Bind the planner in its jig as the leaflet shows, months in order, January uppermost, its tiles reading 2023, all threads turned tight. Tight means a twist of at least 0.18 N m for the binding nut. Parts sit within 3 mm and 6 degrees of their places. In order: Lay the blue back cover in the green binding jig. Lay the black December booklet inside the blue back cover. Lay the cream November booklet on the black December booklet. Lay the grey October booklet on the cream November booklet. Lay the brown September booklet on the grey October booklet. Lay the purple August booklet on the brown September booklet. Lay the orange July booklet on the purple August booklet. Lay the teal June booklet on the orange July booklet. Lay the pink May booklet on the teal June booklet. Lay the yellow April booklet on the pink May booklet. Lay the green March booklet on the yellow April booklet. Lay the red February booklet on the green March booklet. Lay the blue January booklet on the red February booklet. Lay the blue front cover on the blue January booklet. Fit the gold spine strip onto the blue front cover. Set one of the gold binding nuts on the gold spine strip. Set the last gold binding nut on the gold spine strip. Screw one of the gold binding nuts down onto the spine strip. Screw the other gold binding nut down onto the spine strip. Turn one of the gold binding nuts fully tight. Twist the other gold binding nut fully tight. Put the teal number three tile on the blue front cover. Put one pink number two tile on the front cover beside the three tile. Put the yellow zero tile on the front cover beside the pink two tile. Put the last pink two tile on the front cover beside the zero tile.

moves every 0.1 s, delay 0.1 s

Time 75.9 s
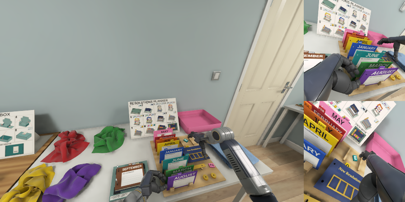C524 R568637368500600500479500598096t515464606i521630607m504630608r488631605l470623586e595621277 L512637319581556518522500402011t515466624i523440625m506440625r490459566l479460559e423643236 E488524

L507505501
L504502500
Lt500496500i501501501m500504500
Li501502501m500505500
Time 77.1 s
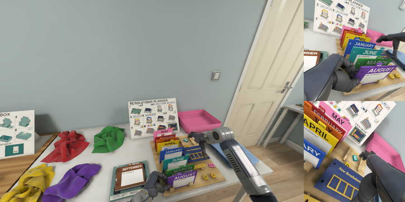C524 R568637368500600500479500598096t515464606i521630607m504630608r488631605l470623586e595621277 L516640320581556518522500402000t515461624i524446625m506446625r490459565l478460558e426644236 E488524

L498499499r500500497l501499498
L495495498i498509497l500500498
L490490497r500500497l500500498
L482484495r500499497l500500498e485496502
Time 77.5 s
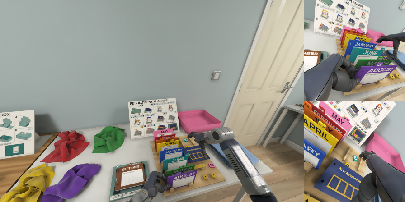C524 R568637368500600500479500598096t515464606i521630607m504630608r488631605l470623586e595621277 L515639320581556518522500402000t515461624i524446626m507447625r490459561l479460555e426644236 E488524

L475480493e478493502
L467479492r500499497l500499498e470490499
L460479491e462485496
L456480490
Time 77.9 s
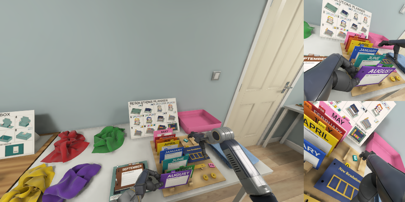C524 R568637368500600500479500598096t515464606i521630607m504630608r488631605l470623586e595621277 L504631317581556518522500402000t515461624i523447626m507447625r490459558l478460553e417641236 E488524

L454481489r500499499l500499499
L456483491497501499500
L460486495493500498500
L467490502487500497500e469473507
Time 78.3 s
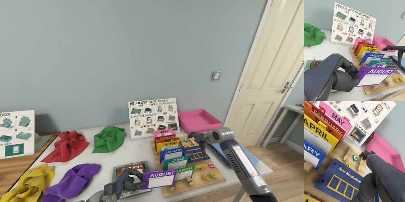C524 R568637368500600500479500598096t515464606i521630607m504630608r488631605l470623586e595621277 L485623313581556517522498402000t515461624i523447626m507447625r490458556l478458551e399631231 E488524

L473495508481500497500e473473521
L478498512478499496500e479474528
L480499513476499495500
L481499513475499495500
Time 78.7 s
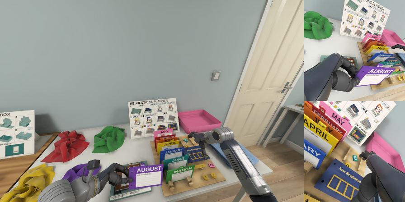C524 R568637368500600500479500598096t515464606i521630607m504630608r488631605l470623586e595621277 L473621316584555503522472407000t515461624i523447626m507447625r490458556l478458551e387620237 E488524

L481499513474499495500
L481500513474499495500
L481501513475499495500
L481501513475499495500e498481524
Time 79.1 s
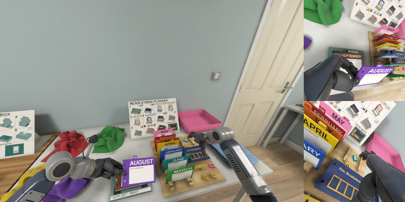C524 R568637368500600500479500598096t515464606i521630607m504630608r488631605l470623586e595621277 L464620321588546485520436426000t515461624i523446626m507447625r490458556l478458551e383610249 E488524

L481501513475500495500e500481525
L481501513475500495500e503484525
L482503512476499495500e506486525
L485508510477499496500
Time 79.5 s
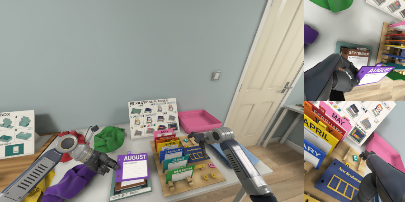C524 R568637368500600500479500598096t515464606i521630607m504630608r488631605l470623586e595621277 L456620327591530471514412456000t515461624i523446626m507447625r490458556l478458551e383603260 E488524

L488514507478499496500
L493521503480499497500
L498525500483499497500
L500521499488500498500
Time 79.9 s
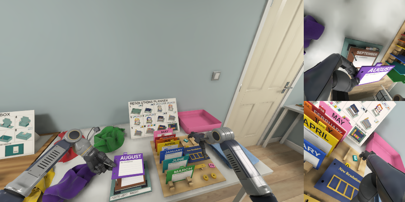C524 R568637368500600500479500598096t515464606i521630607m504630608r488631605l470623586e595621277 L451626330593513465509401488000t515461624i523446626m507447625r490458556l478458551e388601268 E488524

L500514499493500499500
L499507499
L500502499499500500500
L500499499
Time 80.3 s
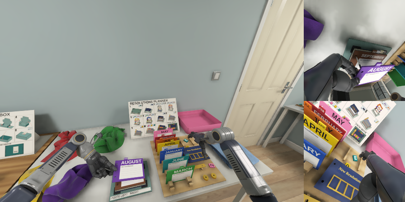C524 R568637368500600500479500598096t515464606i521630607m504630608r488631605l470623586e595621277 L451633330593506464507400501000t515461624i523446626m507447625r490458556l478458551e391603271 E488524

hold
hold
L500501499502498499500
L500503499503497498500t501484494i499508497r500499499
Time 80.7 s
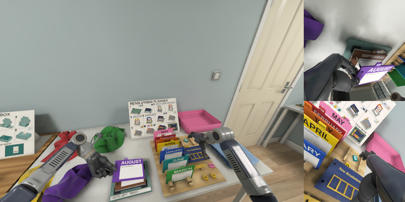C524 R568637368500600500479500598096t515464606i521630607m504630608r488631605l470623586e595621277 L451632330593506464507400502000t515461624i523446626m507447625r490458556l478458551e391603271 E488524

L500504498
L500504498501499499500
L500505499
L500506499
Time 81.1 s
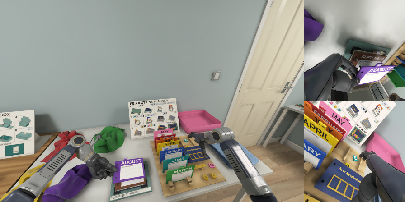C524 R568637368500600500479500598096t515464606i521630607m504630608r488631605l470623586e595621277 L451634330594505467505400499000t515461624i524447626m507447625r490457556l478458551e391605269 E488524

L501505499
L500503499
hold
hold
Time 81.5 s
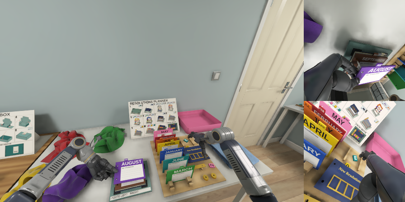C524 R568637368500600500479500598096t515464606i521630607m504630608r488631605l470623586e595621277 L451636330594505467505400499000t515461624i524447626m507447625r490457556l478458551e391606269 E488524

L500500499
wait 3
L500499498
hold
hold
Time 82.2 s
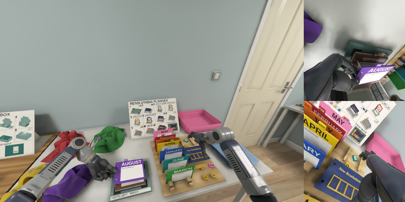C524 R568637368500600500479500598096t515464606i521630607m504630608r488631605l470623586e595621277 L451637330594505467505400499000t515461624i524447626m507447625r490457556l478458551e391606269 E488524

hold
L500505499499500505500e498493504
L501509500498500511500
L501509500498500512500
L500508499498500510500t501487496i498505498m499505498
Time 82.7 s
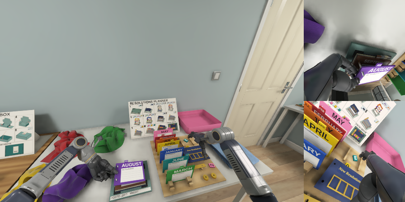C524 R568637368500600500479500598096t515464606i521630607m504630608r488631605l470623586e595621277 L451639330594512467513401501000t515461624i524447626m507447625r490457556l478458551e390604270 E488524

L499504499499500506500t500496498i499502499m500502499
L498501500499500503500t500501500i500499500m500499500
L492500502t500502500i500498500m500498500
L486498504501500500500t500503500i500496500m500497500
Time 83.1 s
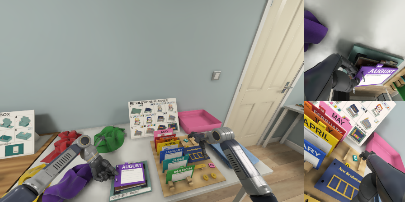C524 R568637368500600500479500598096t515464606i521630607m504630608r488631605l470623586e595621277 L451642331592520466523403503001t515462624i524446626m507446626r490457556l478458551e391602272 E488524

L482491505504500500500t500503500m500497500
L482481505509501501500t500503500i500497500m500497500
L487468504516502502500i500496500m500497500r500502504l501502502
L494459503521503502500i500497500l500501503e484486487
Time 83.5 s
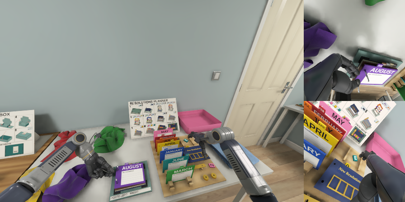C524 R568637368500600500479500598096t515464606i521630607m504630608r488631605l470623586e595621277 L444638333591523467524403496008t515465624i524442626m507442625r490457556l478458551e389599271 E488524

L502462506524504502500i500498500m499498500r500502507l501502506e487488488
L508471510525504502500r500500504e492496490
L515483516526504500500i500501500r500500503l500501502e498505494
L520493520526504499500r500500502l500500502
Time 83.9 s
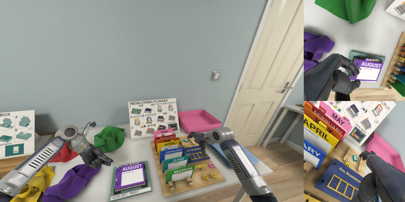C524 R568637368500600500479500598096t515464606i521630607m504630608r488631605l470623586e595621277 L444623337589538473526411462011t515466624i524439626m506440625r490459562l479461556e383595266 E488524

L522498522526504500500
L523499522527504500500r500500502
L524499522527504501500r500500502l500500502
L524499522526503502500e509514502
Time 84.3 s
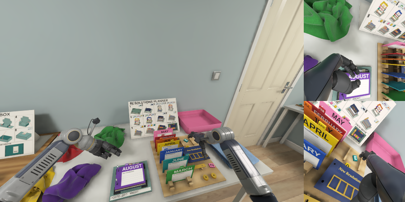C524 R568637368500600500479500598096t515464606i521630607m504630608r488631605l470623586e595621277 L453621347587546484522434428011t515466624i524440626m506440625r490459564l478461558e385601265 E488524

L525499523526502503500r500501501e509512503
L525500523526501504500l501500500e511514503
L526501523526500504500e514515505
L527502522525500504500e515514506
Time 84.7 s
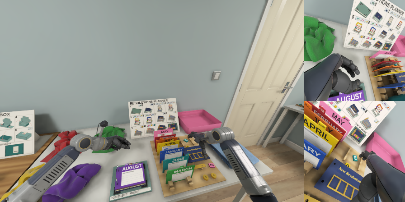C524 R568637368500600500479500598096t515464606i521630607m504630608r488631605l470623586e595621277 L464621358584554500521468407011t515466624i524440626m506440625r490460566l478461560e389607266 E488524

L531507519519500504500
L534513516513499503500
L538519512507499501500
L541522509
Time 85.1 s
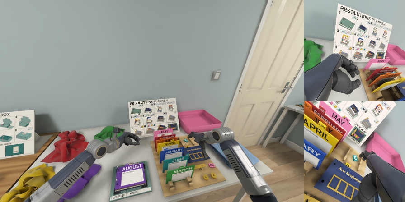C524 R568637368500600500479500598096t515464606i521630607m504630608r488631605l470623586e595621277 L477624368581556516521498402011t515466624i524440626m506440625r490460566l479461559e397612270 E488524

L540523507e527508516
L537522506
L528516505
L517510503
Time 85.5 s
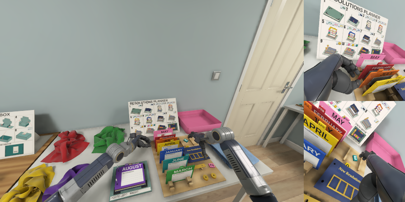C524 R568637368500600500479500598096t515464606i521630607m504630608r488631605l470623586e595621277 L494633372581556518521500402011t515466624i524440626m506440625r490460566l479461559e408616277 E488524

L507504500
L501501499
hold
hold
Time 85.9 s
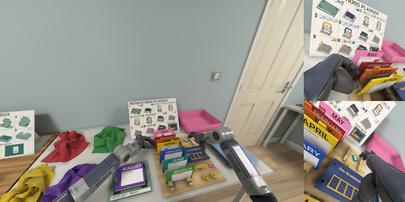C524 R568637368500600500479500598096t515464606i521630607m504630608r488631605l470623586e595621277 L499636373581556518522500402011t515466624i524440626m506440625r490460566l479461559e412617278 E488524

L506504500
L512508501
L511507501
L508504501
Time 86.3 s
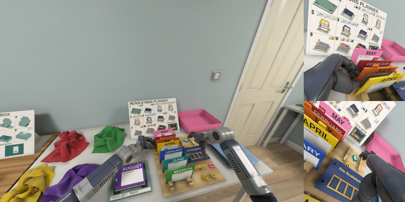C524 R568637368500600500479500598096t515464606i521630607m504630608r488631605l470623586e595621277 L502639374581556518522500402011t515466624i524440626m506440625r490460566l479461559e415618279 E488524

L504502500
L501501499t500496500i500504500m500505500
Lt500495500i500505500
Lt500495500i500506500m500505500
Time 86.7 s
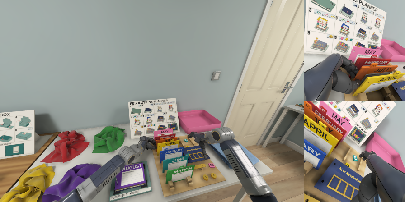C524 R568637368500600500479500598096t515464606i521630607m504630608r488631605l470623586e595621277 L504640374581556518522500402007t515465624i524443626m506442626r490460566l479461559e417619280 E488524

Lt500495500i500506500m500506500
Lt500499500i499502500m500501500
Lt501493497i498504498m500503498r500500499l500500499
Lt502486494i498506496m500505496r500500497l500500497
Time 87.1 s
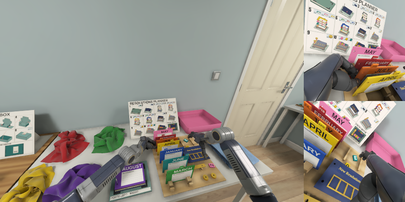C524 R568637368500600500479500598096t515464606i521630607m504630608r488631605l470623586e595621277 L504640374581556518522500402002t515463625i524447626m506446626r490460566l479461559e417619280 E488524

Lt502480492i499506496m499507496
Lt502482493m499506497r500500497
Lt502482494i498509497m499507497r500500497l501499498
L499498499i497510497l501499498
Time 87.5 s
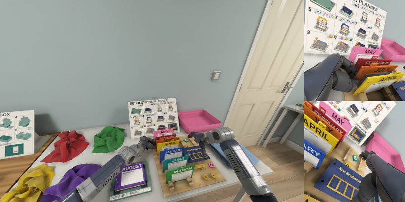C524 R568637368500600500479500598096t515464606i521630607m504630608r488631605l470623586e595621277 L504640374581556518522500402000t515461624i524447625m506447625r490460562l479461556e417619280 E488524

L495494498r500500497l501499498
L490489497r500500497l500500498
L483484495e484493498
L476480493r499499498l500500498
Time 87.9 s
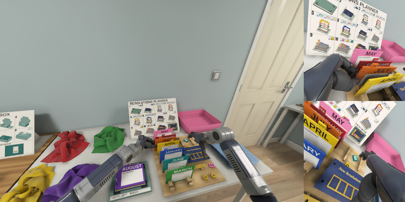C524 R568637368500600500479500598096t515464606i521630607m504630608r488631605l470623586e595621277 L501637374581556518522500402000t515460624i523447626m506446625r491460559l479460554e415618279 E488524

L467479491
L460479490
L456479489r500499499l500499499e469489484
L455480489e469487483
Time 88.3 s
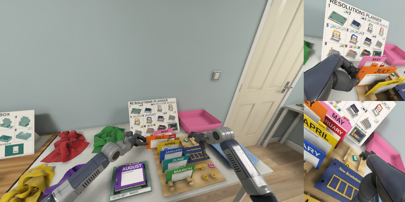C524 R568637368500600500479500598096t515464606i521630607m504630608r488631605l470623586e595621277 L486628370581556518522500402000t515460624i523447626m506446625r490459558l479460552e405616274 E488524

L457482488498501499500
L462485486494501498500r500499499l500499499
L471490483487500497500
L479495480481500497500
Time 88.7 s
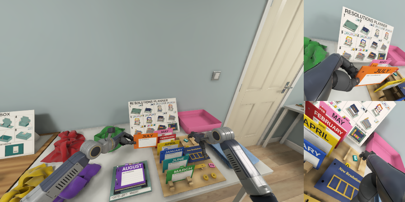C524 R568637368500600500479500598096t515464606i521630607m504630608r488631605l470623586e595621277 L468621365582555514522493403000t515460624i523447626m506446625r490458557l478458551e393611266 E488524

L485497478477500496500e489483500
L488499478475499495500e491483502
L489501477474499495500e493486503
L489500477474500495500e495488504
